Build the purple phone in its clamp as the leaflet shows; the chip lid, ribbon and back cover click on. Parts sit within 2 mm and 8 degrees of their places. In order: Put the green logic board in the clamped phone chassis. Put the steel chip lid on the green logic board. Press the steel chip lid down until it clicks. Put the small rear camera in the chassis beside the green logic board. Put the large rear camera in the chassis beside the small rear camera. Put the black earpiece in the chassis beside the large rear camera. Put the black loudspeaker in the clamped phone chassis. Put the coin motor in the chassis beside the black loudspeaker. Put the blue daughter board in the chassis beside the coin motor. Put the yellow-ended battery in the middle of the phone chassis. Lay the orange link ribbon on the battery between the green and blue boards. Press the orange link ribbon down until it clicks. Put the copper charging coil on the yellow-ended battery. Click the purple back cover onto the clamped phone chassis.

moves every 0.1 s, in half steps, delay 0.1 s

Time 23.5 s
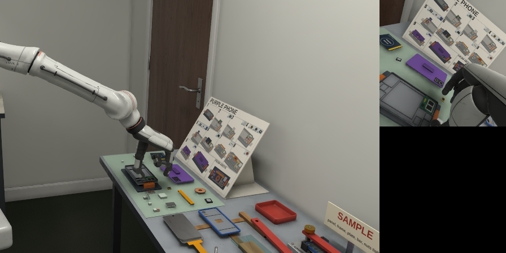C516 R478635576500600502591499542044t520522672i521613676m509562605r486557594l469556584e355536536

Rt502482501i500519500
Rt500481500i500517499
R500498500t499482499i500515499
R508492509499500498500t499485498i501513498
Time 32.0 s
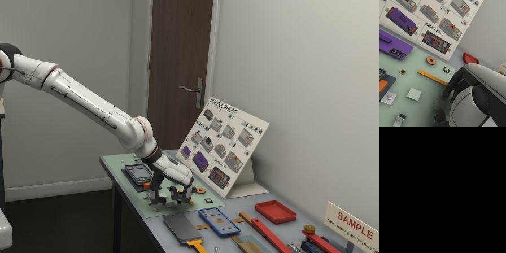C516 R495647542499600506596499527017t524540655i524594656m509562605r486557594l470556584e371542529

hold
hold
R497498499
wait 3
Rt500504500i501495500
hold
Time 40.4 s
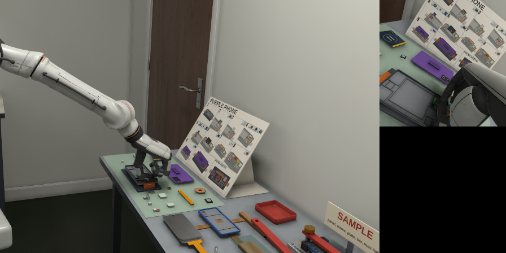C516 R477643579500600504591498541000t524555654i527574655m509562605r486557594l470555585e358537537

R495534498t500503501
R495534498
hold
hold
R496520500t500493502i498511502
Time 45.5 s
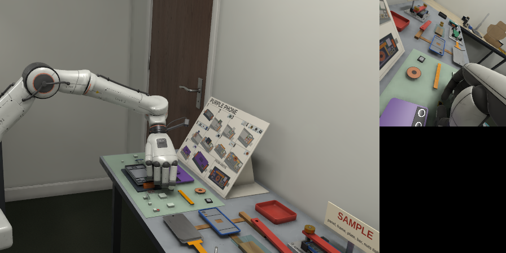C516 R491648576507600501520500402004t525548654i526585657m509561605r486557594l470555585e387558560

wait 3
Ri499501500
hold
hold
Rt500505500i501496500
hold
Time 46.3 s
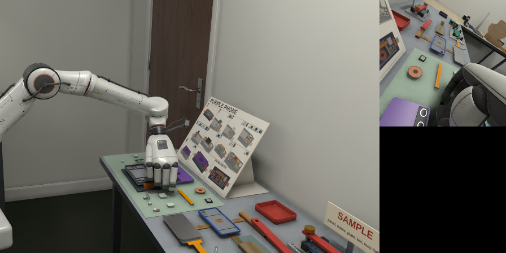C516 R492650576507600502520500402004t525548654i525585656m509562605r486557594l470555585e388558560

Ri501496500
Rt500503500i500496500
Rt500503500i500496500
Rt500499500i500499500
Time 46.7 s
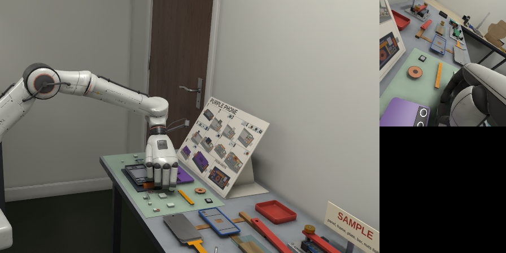C516 R492650576508600502520500402000t525553655i526581657m509562605r486557594l470555585e388558560

Rt500501498i500498498m500500497r500501497l501500498
Rt500502498i500497498m500499495r500500496l501501496
R497496499t500504498r500500496
R499490498m500500495r500500496l501501496
R500484500i501496499m500500495r500500496l500501497
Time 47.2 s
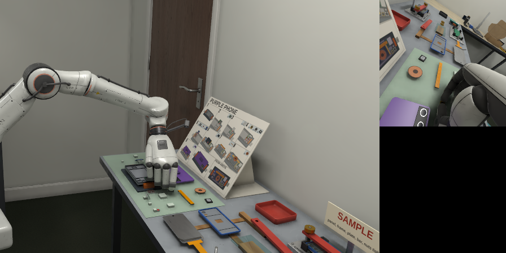C516 R492650576507600502520500402000t524552654i526581656m509561601r486557590l470556581e388558560

R500480500m500500496r500501496l500501497
R500480500m500500496r500501496l500501497
R499480498
R497484499m500501497r499501497l500501497
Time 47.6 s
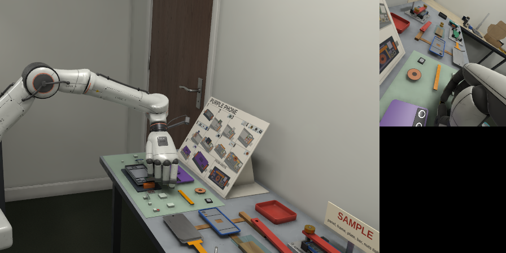C516 R492646576508600502520500402000t524552654i526581657m509561595r486558585l470558577e387558560

hold
Rm500502498r499502498
hold
hold
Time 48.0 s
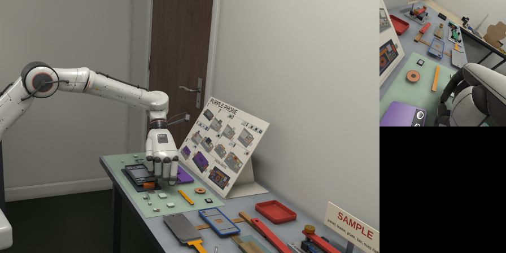C516 R492644576507600502520500402000t524552654i526581657m509563592r486559582l469559574e387557560

hold
R484486498500498500500
R467474499501494497500
R443466503501490497500
R423470503501486497500
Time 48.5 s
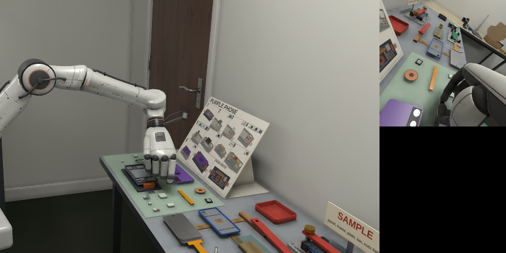C516 R489642576508600502522501402000t524552654i526581657m509563591r485560581l469559574e383554558

R417482504501486497500
R417494504499486498500
R430508505499488498500
R448516501500492500500
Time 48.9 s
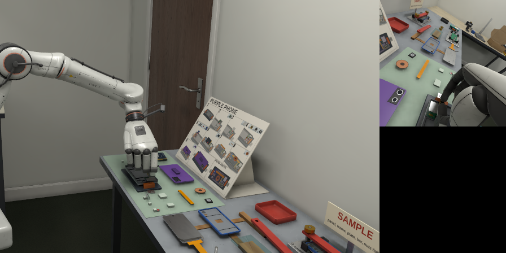C516 R472638578510599504533500405000t524552654i526581657m509563591r485560581l469559574e367543552

R467520499501496502500
R485518500500498500500
R494510501
R497502499
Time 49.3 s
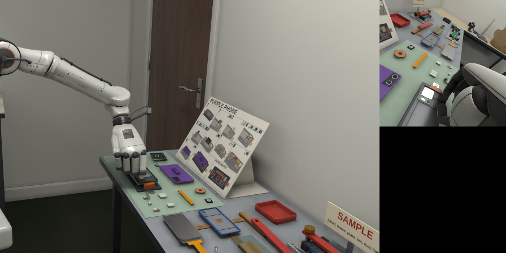C516 R464642578511599504537500407000t524552654i526581657m509563591r485560581l469559574e361540550

R499498498501500502500
hold
Rt501503499i500496498
hold
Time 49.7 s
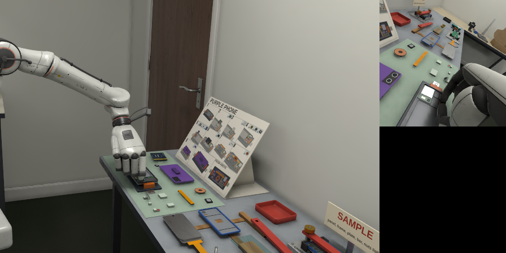C516 R464643578511599504537500407000t524552654i526581657m509563591r485560581l469559574e362540551

hold
Rt500502499i500498499
Rt499500500i501500500
Rt500499500i500501500
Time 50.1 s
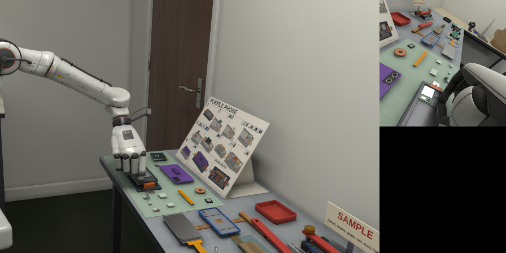C516 R464643578511599504537500407000t524552655i526580657m509563591r485560581l469559574e362540551

Rt500498500i500502500
Rt500496500i499505500m500500501r500500501l500500501
Rt500497500m500499507r500498506l500499502
Rm500498510r500499506l501496505
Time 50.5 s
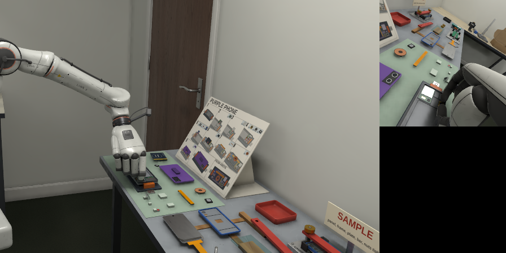C516 R464643578511599504537500407002t524550655i526583657m509563592r485560582l469559574e362540551

Rm499499510r500499504l501497505
R499496498m499500503r500500503l501499503
R500490500m500500503r500500503l501500502
R495486498m500500503r500500503l501500502
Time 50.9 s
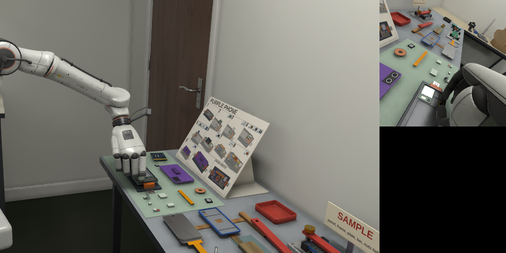C516 R464643578510599504537500407004t524548655i525586657m509562602r486558588l469555580e362540550

R486486493r500500503l500500502
R478488490r500500503l500500503
R475492489
R479496492r500499502l501500502
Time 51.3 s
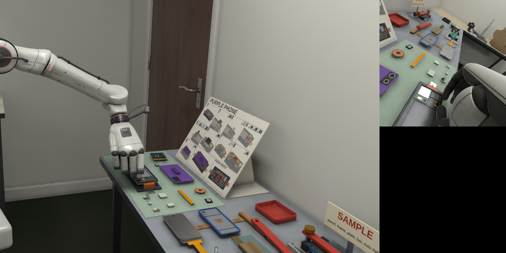C516 R461640577511599504537500407004t524548655i525586657m509561605r486558592l469555583e359539549

R489496496
hold
hold
R499500498
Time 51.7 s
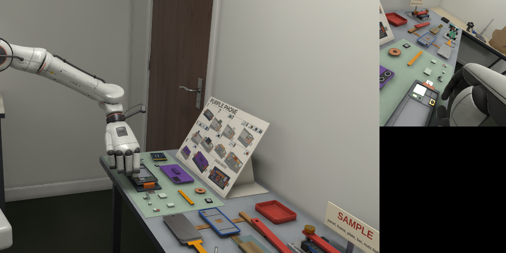C516 R459640576511599504537500407004t524548655i525586657m509561605r486557594l470555584e357538547

hold
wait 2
R499480498
R499466498
R500472500
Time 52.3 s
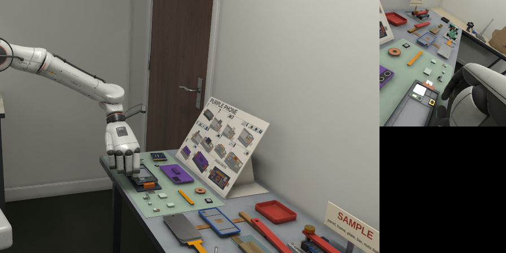C516 R459639576510599504537500407004t524548655i525586657m509561605r486557594l470555584e356538547

hold
hold
hold
Rt500497500i499502500
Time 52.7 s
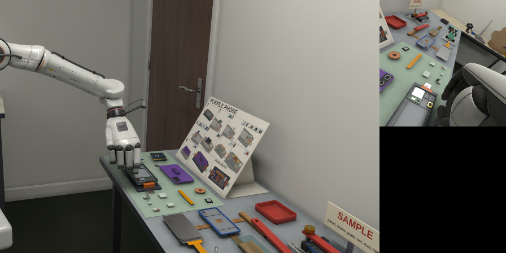C516 R459635576510599504537500407004t524548655i525586657m509561605r486557594l470555584e356538547

Rt500492500i499507499
Rt499487500i498512499
Rt498484506i497516506
Rt495485514i497517516
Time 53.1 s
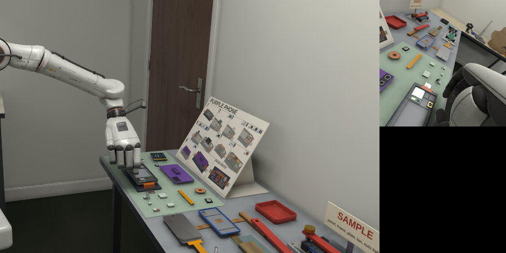C516 R459635576511599504537500407020t523537655i524596657m509562605r486557594l470555584e356538547

Rt498485519i498516520
Rt502483514i500511512
Rt501483507i500515505
Rt500485502i500517501
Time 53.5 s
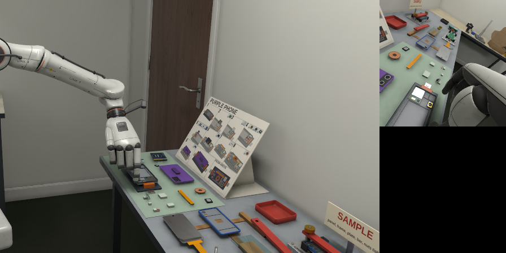C516 R459635576511599504537500407049t521518674i521616677m509562605r486557594l470555584e356538547

R498498496t501483500i500519500
R508492483498500501500t503481500i500514500
R522486466496500502500t500482499i501515498
R541486445495498502500
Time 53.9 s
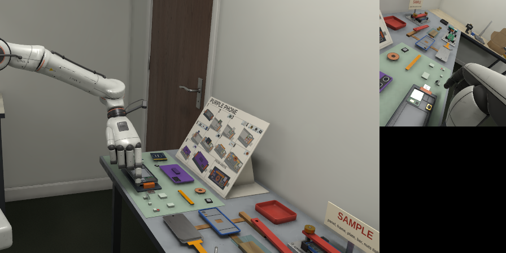C516 R460634574510599503537499407088t524491677i521641678m509562605r486557594l470555584e356538546

R553490427492498501500t498496499
R563494414490500502500
R567500409488500503500
R564508413488500503500
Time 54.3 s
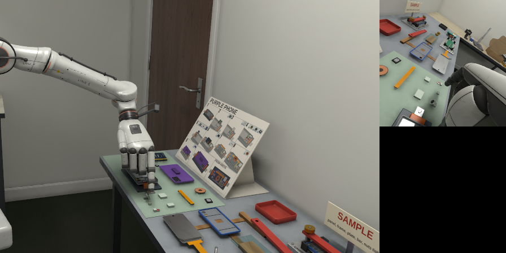C516 R472633557507600497538495408099t522485675i522648676m509562605r486557594l470555584e361539545

R554512424489500500500
R544514437491500500500
R535516450493500499500
R523516468495498498500
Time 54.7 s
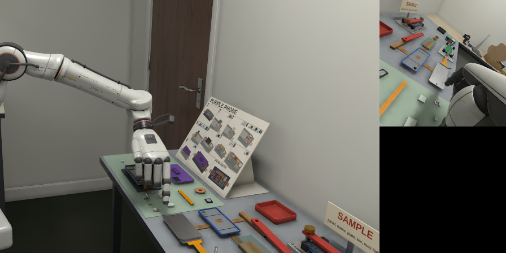C516 R484636542505599491538490408099t521485675i522648676m509562605r486557594l470555584e370542544

R512516482
R505508491497500499500
hold
hold
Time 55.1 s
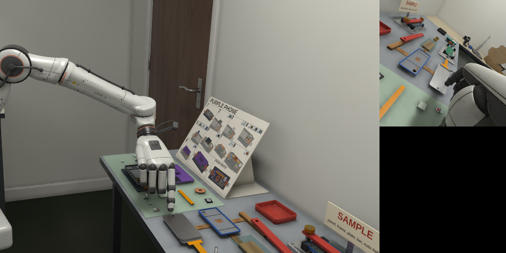C516 R487639538505599489539488409099t521485675i522648676m509562605r486557594l470555584e374544544

hold
hold
R495500498
R489502496
R489502494
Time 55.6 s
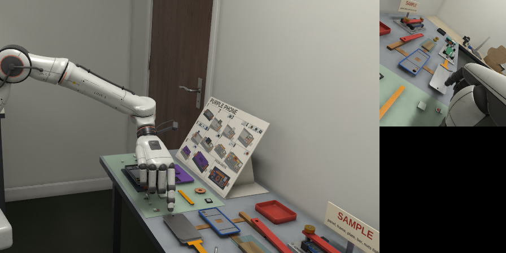C516 R486639538505599489539488409099t521485675i522648676m509562605r486557594l470555584e373544544

R489500494
R491498495
R492498497
R492500497
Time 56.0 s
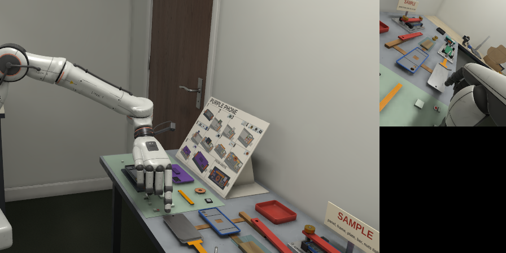C516 R485639537505599489539488409099t521485675i522648676m509562605r486557594l470555584e372543543

R492500497
R492498497
R492500497
R492500497
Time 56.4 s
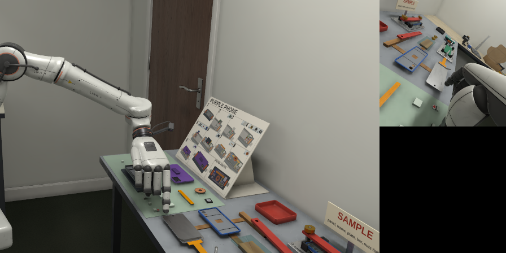C516 R483639536505599489539488409099t522485675i522648676m509562605r486557594l470555584e371542543

R492500497
R492500497
R492500497t499500500
hold
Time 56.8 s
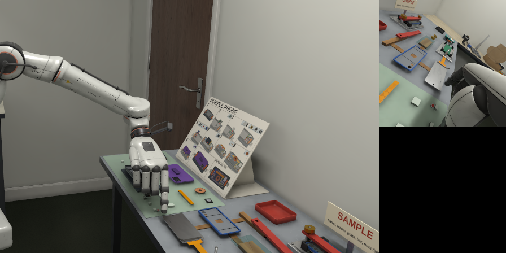C516 R482639536505599489538488408099t522484675i522648676m509562605r486557594l470555584e370542542

Rt499500500
R498496501
R497488499
R495478498
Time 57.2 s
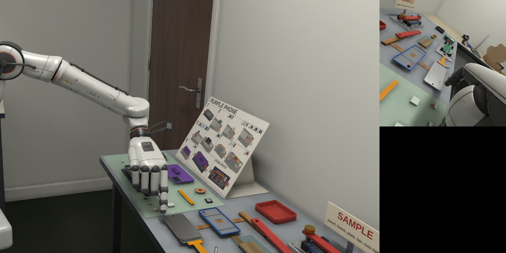C516 R481639535505599489538488408099t522484675i522648676m509562605r486557594l470555584e369542542

R492472492
R485472485
R476474476
R475480474
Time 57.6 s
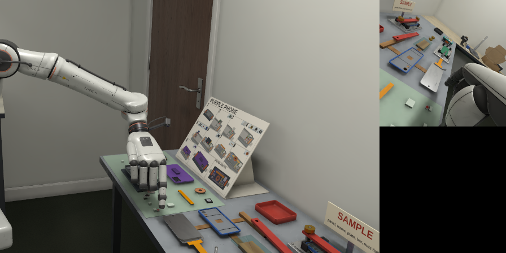C516 R480634534505599489539488409099t521484675i522648676m509562605r486557594l470555584e366540541

R479488477
R487494486
hold
hold
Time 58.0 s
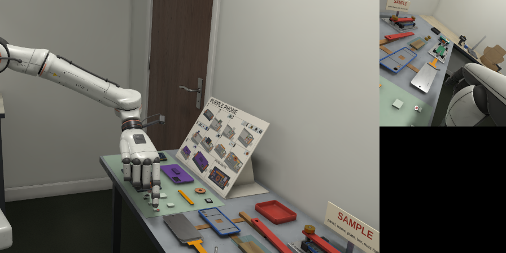C516 R476632529505599489539488409099t521484675i522648676m509562605r486557594l470555584e361538539

hold
hold
R498498501500496500500t500504501i499489502
R499496503500490500500t500510502i499484502
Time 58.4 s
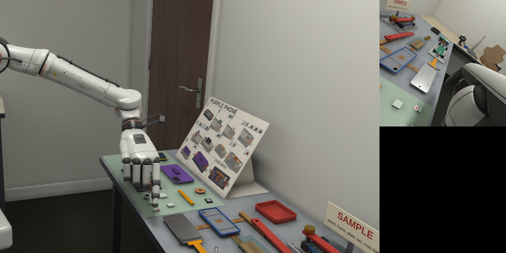C516 R476632529505599489539488409099t521484675i522647676m509562605r486557594l470555584e361538539

R498494505502486499500t500511501i499484501
R498496505502484499500t500513500i500489500
R499496507502482499500t500510500i500490500
R499496507502478499500t500511500i500489500
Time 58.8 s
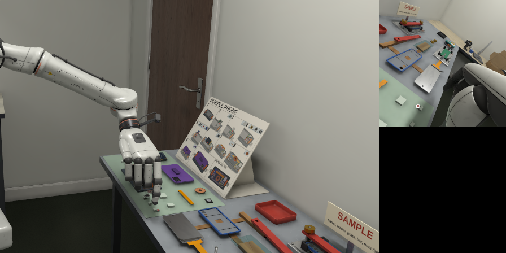C516 R476631531506599490549488413073t521500677i521627678m509562605r486557594l470555584e358537538

R498498510502476499500t500511500i500489500
R498500510504472500500t500510500i500489495
R499498512504470500500t500510500i500488487
R499498512504468498500t500509498i502488479
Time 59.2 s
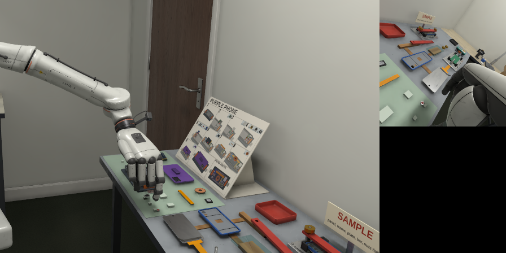C516 R476631533507599493565490424052t521513677i521611675m509562605r486557594l470555584e353536536

R499500512504468498500t500509494i502490485
R500500511504468500500t500510487i502490493
R500502511503468501500t501509484i501490499
R500502511503468501500i501494500
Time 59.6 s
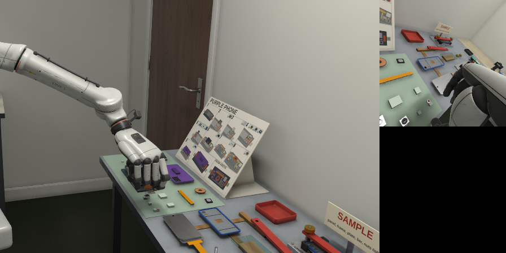C516 R476631536508600497581492442031t522527667i524596657m509562605r486557594l470555584e347534534

R499504512504468500500t502507491i501495500
R499502512504468500500t502510495
R499502513503468501500t501510497
R501502513503468501500t501507499
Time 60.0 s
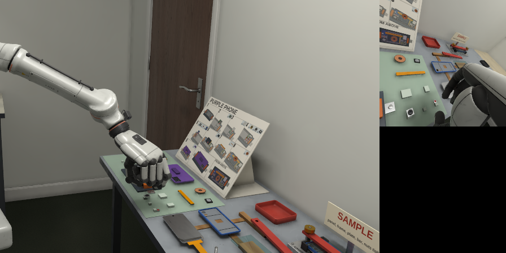C516 R476633539507600500593493464017t524537655i525590657m509561605r486557594l470555584e344534532

R501504513503468501500
R500504511503468503500
R500504511505466502500t500502500
R503504512504468500500t500500499i500497498r500500499
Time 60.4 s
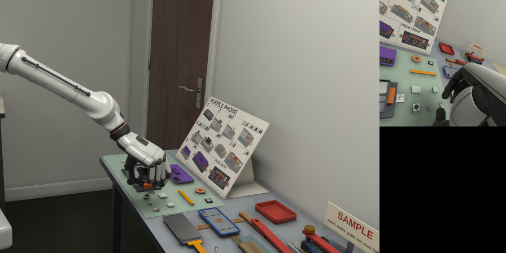C516 R476634542505600503599496488012t525542655i525590657m509561605r486557594l470555584e344534532

R501504513503470501500t500506497i501491496m500500497r500501496l500501497
R501504513503470503500t500500499i500499500m500501500r500500499l500501500
R500504511503472503500t500500501i500503501r500500501l500500501
R500506511503474503500m500500502
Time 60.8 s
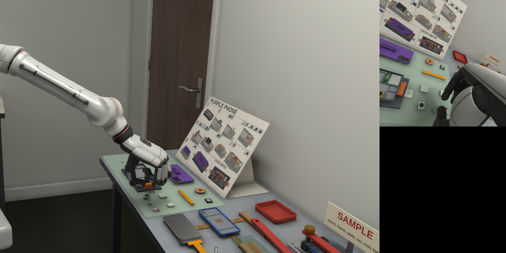C516 R477635545503600505599497511008t525545653i525586656m509562604r486557592l470556583e346534531

R500506511503476501500m500500501
R500504509503478501500i499500500
R500504509501480502500
R501504508501482502500
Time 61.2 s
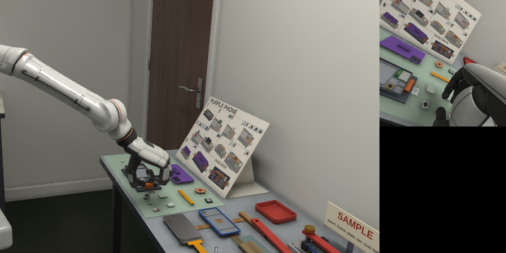C516 R477636547500600506596498529010t525544654i525589656m509562605r486557593l469556584e350535530

R501504508501484502500
R501504506503488501500
R500504504503490501500
R499504503501490502500
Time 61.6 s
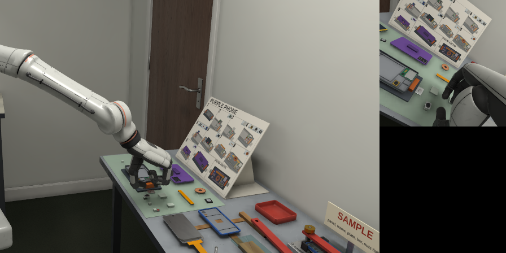C516 R477637548498600506592499539010t524544654i525589656m509562605r486557593l469556584e354536530

R497504503500492500500
R499506503500496500500
R498512501
R498520501
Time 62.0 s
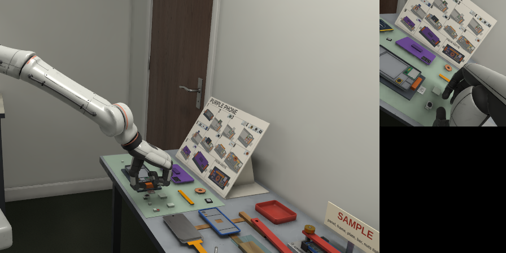C516 R477639549498600506590500544010t524544654i525589656m509562605r486557593l469556584e356536530

R498524501
R498522501
R498512501
hold
